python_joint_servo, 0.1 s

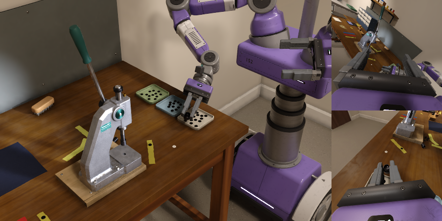R joints 56 78 48 127 -5 -51 80, 516 -101 58, 84 30 -46, 44 -87 24, 20. L joints 22 14 -10 122 84 71 56, 462 199 361, 61 -79 -7, -72 -58 37, 94. Torso joints 198. Camera 1369 690 887, -56 -60 -57, -72 69 -2
right.servo_j([0.981, 1.368, 0.840, 2.210, -0.086, -0.891, 1.398])
right.gripper.move(0.020)
left.servo_j([0.377, 0.239, -0.170, 2.132, 1.460, 1.247, 0.979])
left.gripper.move(0.094)
torso.move(0.198)

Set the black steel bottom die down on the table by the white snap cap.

right.servo_j([0.954, 1.423, 0.888, 2.136, -0.021, -0.959, 1.451])
right.gripper.move(0.000)
